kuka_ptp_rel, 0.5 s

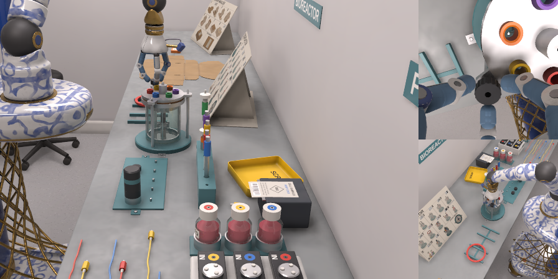R joints -79 33 -59 117 36 51 130, 398 208 197, -1 -1 -100, -64 -77 1, 31, tips 0 -24 147, 21 11 147, -20 12 147. Torso joints 578. Base. Camera 702 -1297 668, -7 91 -41, 100 9 3

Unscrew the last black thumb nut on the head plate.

PTP_REL {A1 -6.49, A2 9.22, A3 -11.73, A4 0.05, A5 11.77, A6 7.06, A7 34.70}
GRIP(31.0)
